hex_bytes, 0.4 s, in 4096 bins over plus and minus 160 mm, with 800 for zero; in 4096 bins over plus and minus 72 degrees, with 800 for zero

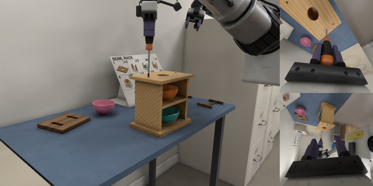R 287 -68 1277, -31 74 -60, 95 21 -23, 50. L 34 -19 851, 0 100 0, -9 0 -100, 29. Base. Camera 368, 0 24 97, 100 -1 0

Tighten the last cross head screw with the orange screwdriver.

80080080080080080077E7FC7F8801802805D43FFF800800800
